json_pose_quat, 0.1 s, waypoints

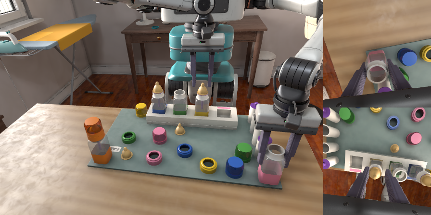R 351 24 191, 0 0 -100, 1 -100 0, 42. L 585 233 83, 0 0 -100, -4 -100 0, 51. Base. Camera 1050 57 558, -80 -21 -56, -21 98 -7
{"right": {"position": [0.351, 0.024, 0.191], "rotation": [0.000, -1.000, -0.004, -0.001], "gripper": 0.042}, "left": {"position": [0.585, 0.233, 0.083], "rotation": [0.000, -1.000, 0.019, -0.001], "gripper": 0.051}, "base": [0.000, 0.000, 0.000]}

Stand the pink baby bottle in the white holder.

{"right": {"position": [0.395, 0.013, 0.181], "rotation": [0.000, -1.000, -0.004, -0.002], "gripper": 0.048}, "left": {"position": [0.585, 0.233, 0.103], "rotation": [0.000, -1.000, 0.015, -0.002], "gripper": 0.041}}
